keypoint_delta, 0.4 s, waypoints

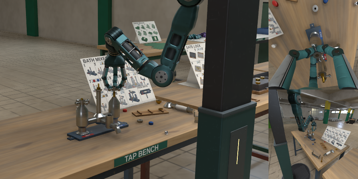R -82 418 1773, 0 100 0, -1 0 -100, 14, tips 0 -5 151, 16 9 151, -19 11 152. Base. Camera 1465, 0 24 97, 100 -1 0

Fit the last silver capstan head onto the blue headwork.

R497503506507501477506499504t500507496i484491491m517492491 B500500500
